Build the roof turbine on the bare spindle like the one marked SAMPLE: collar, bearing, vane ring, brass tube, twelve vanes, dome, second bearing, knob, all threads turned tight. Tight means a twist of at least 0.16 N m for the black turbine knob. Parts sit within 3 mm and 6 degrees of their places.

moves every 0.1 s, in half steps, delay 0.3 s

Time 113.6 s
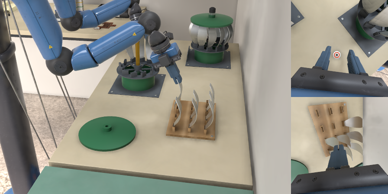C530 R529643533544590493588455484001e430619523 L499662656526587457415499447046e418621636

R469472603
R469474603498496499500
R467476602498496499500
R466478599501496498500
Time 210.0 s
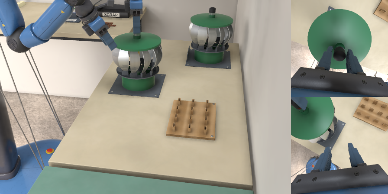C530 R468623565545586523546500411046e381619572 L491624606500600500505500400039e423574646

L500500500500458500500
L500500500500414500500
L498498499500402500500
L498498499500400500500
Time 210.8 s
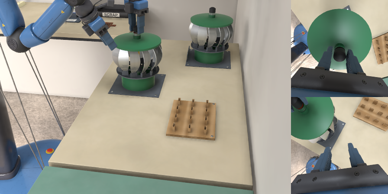C530 R468623565545586523546500411046e381619572 L491624606500600500568500427039e422574646

L500498500500400500500
L499498502500400500500
L499498502500400500500
L500500500500400500500
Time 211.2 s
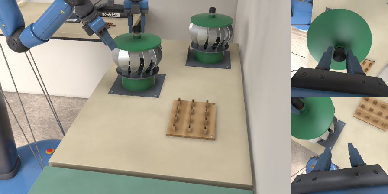C530 R468623565545586523546500411046e381619572 L491624606500600500600500504039e423574646

L498500499500400500500
L498500499500402500500
L500500500500402500500
L500498500500400500500
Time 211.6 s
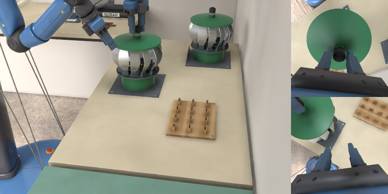C530 R468623565545586523546500411046e381619572 L491624606500600500576500565039e423574646

L500498500500400500500
L500498500500400500500
L500500500500400500500
L499500502500400500500
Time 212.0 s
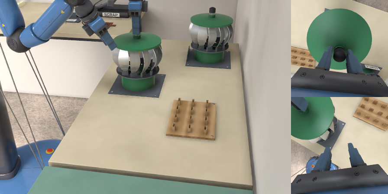C530 R468623565545586523546500411046e381619572 L491624606500600500501500600039e423573646

L499498502500400500500
L500498500500408500500
L500500500498442499500
hold
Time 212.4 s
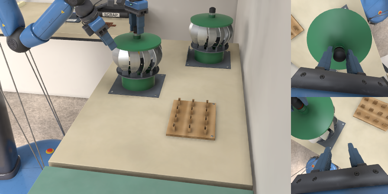C530 R468623565545586523546500411046e381619572 L491624606500600500431499573039e423573646

hold
L498500499502500501461
hold
L500498500
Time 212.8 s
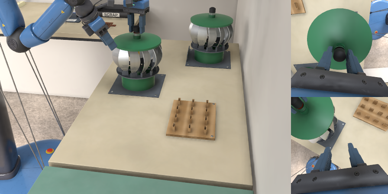C530 R468623565545586523546500411046e381619572 L491624606500600500410500544039e423574647

hold
hold
hold
L500498500498508499500
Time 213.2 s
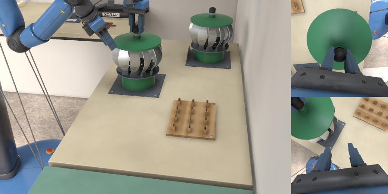C530 R468623565545586523546500411046e381619572 L491624606499600500410499544029e423573646

L500498500498544499500
L500498500500580500500
L500498500500596500500
L500498500498600499500
L500498500498600499500
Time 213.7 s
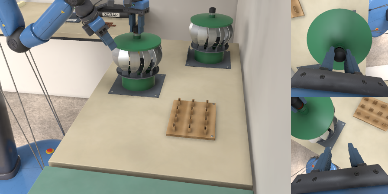C530 R468623565545586523546500411046e381619572 L491624606500600500418500557029e423573646

L500498500500600500500
L500498500498600499500
L500498500498600499500
L500498500500600500500
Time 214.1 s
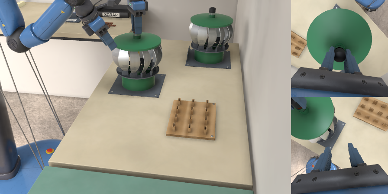C530 R468623565545586523546500411046e381619572 L491625606500600500478500598029e423573646

L500498500500600500500
L500498500500600500500
L500498500500600500500
L500498500500600500500
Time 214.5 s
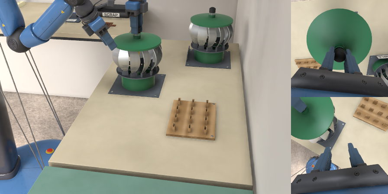C530 R468623565545586523546500411046e381619572 L491625606500600500552500586029e423574646

L500496500500600500500
L500496500500600500500
L500496500500600500500
L500496500500600500500
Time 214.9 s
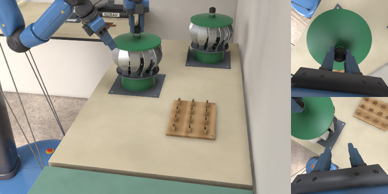C530 R468623565545586523546500411046e381619572 L491625606500600500597500526029e423574646

L500496500500598500500
L500496500500600500500
L500496500500600500500
L498496499500600500500
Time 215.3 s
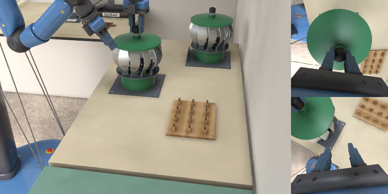C530 R468623565545587523546500411046e381619572 L491625606500600500592500461029e423574646

L498496499500594500510
L498496499500558500500
L500496500500520500500
hold
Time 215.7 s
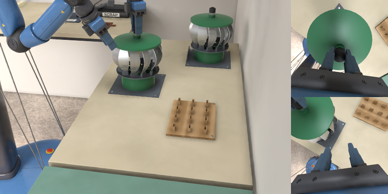C530 R468623565545587523546500411046e381619572 L491625606500600500540500408029e423574646

hold
hold
hold
hold
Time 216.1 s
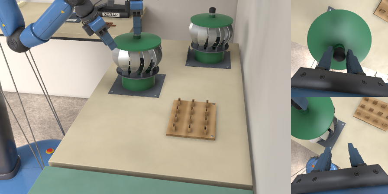C530 R468623565545586523546500411046e381619572 L491624606500600500505500400039e423573646

L499500502
hold
L499500502
hold
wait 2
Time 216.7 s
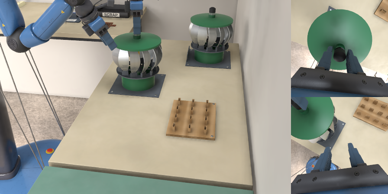C530 R468623565545587523546500411046e381619572 L491624606500600500505500400039e423574646

L498500499500458500500
L498500499500416500500
L500498500500402500500
L500498500500400500500
L499500502500400500500
L499500502500400500500
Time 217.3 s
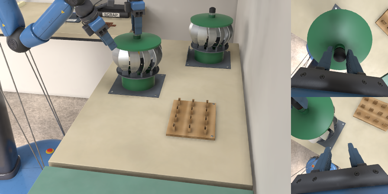C530 R468623565545587523546500411046e381619572 L491625606500600500536500407039e423574646

L500500500500400500500
L500498500500400500500
L498498499500400500500
L498500499500400500500
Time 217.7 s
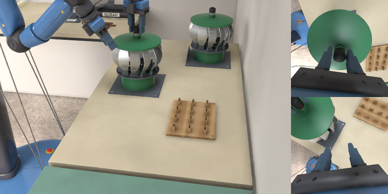C530 R468623565545586523546500411046e381619572 L491624606500600500590500457039e423574647

L500500500500400500500
L499500502500400500500
L499498502500400500500
L500500500500400500500
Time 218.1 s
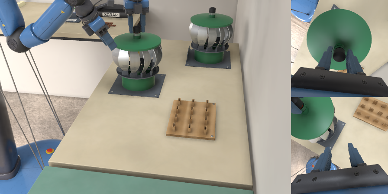C530 R468623565545586523546500411046e381619572 L491624606500600500595500532039e423574646

L500500500500400500500
L498500499500400500500
L500498500500400500500
L500498500500402500500
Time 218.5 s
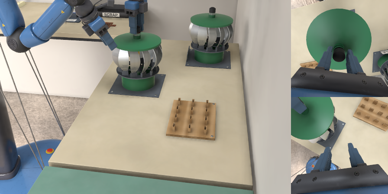C530 R468623565545586523546500411046e381619572 L491624606500600500546500589039e423574646

L500498500500402500500
L500500500500400500500
L500500500498400499500
L500498500498408499500
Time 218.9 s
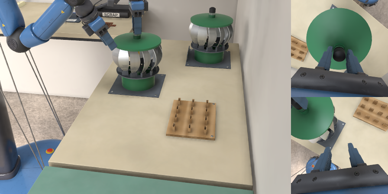C530 R468623565545586523546500411046e381619572 L491624606500600500473500596039e423573646

L499498502500442500500
hold
L498500499500496500500
L498500499500500500461
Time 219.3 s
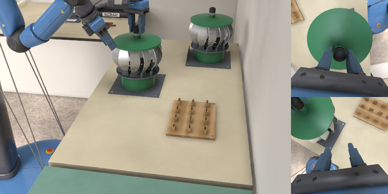C530 R468623565545586523546500411046e381619572 L491625606500600500419500559039e423574647

hold
hold
hold
hold
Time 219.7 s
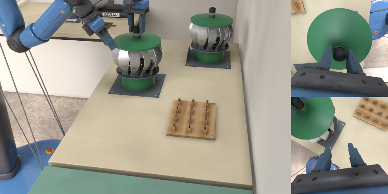C530 R468623565545586523546500411046e381619572 L491624606500600500410500544039e423574646

hold
L500500500500506500500
L500500500500542500500
L499500502500580500500
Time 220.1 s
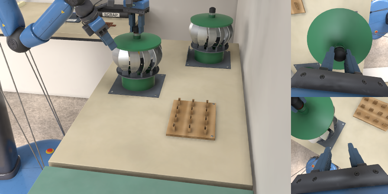C530 R468623565545587523546500411046e381619572 L491624606500600500410500545029e423574646

L499500502500596500500
L499500502500600500500
L499500502500600500500
L499500502500600500500
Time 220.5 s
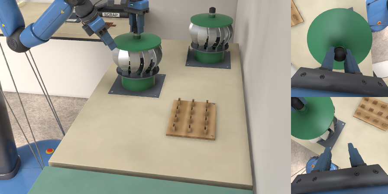C530 R468623565545586523546500411046e381619572 L491624606500600500429500570029e423574646

L499500502500600500500
L499500502500600500500
L499500502500600500500
L499500502500600500500
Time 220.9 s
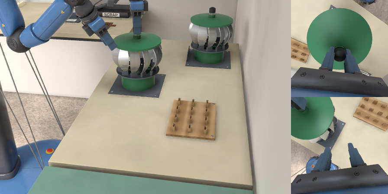C530 R468623565545586523546500411046e381619572 L491624606500600500487500599029e423574646

L499498502500600500500
L499498502500600500500
L499498502500600500500
L498498504500600500500
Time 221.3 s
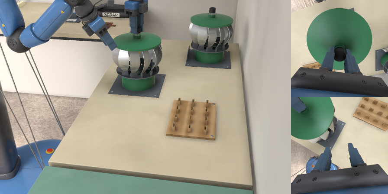C530 R468623565545586523546500411046e381619572 L491625606500600500567500574029e423574646

L498498504500600500500
L501498503500600500500
L501498503500600500500
L501498503500600500500
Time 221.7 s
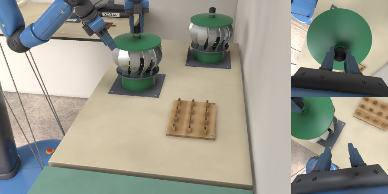C530 R468623565545586523546500411046e381619572 L491625605500600500600500507029e423574646

L501498503500600500500
L501498503500598500500
L501498503500598500500
L501498503500594500510
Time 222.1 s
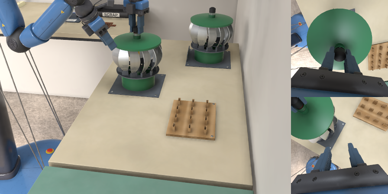C530 R468623565545586523546500411046e381619572 L491625606500600500583500444029e423574646

L501498503500558500500
L501498503500520500500
hold
hold
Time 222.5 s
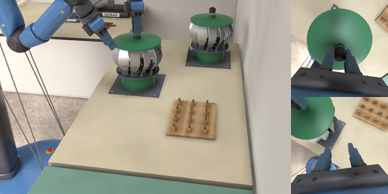C530 R468623565545586523546500411046e381619572 L491625606500600500514500401029e422574646

hold
hold
hold
hold
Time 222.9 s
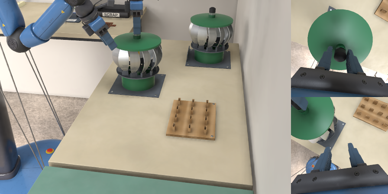C530 R468623565545587523546500411046e381619572 L491625606500600500505500400039e423574647

L499498497
hold
hold
hold
L500498500500458500500
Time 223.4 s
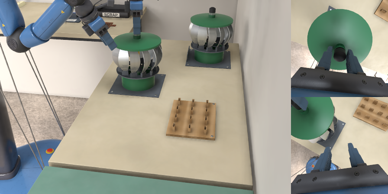C530 R468623565545586523546500411046e381619572 L491624606500600500505500400039e423574646

L499500502500416500500
L499500502500402500500
L500500500500400500500
L500498500500400500500
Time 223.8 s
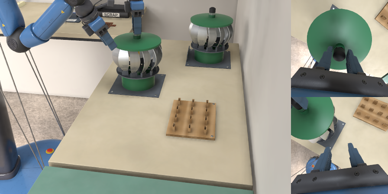C530 R468623565545586523546500411046e381619572 L491624606500600500527500404039e423573646

L500498500500400500500
L500500500500400500500
L498500499500400500500
L497500501500400500500
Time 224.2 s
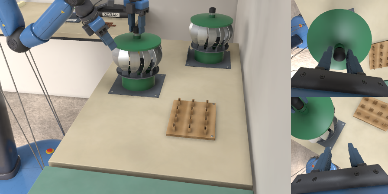C530 R468623565545586523546500411046e381619572 L491624606500600500586500449039e423574646

L499500502500400500500
L500500500500400500500
L500498500500400500500
L500498500500400500500
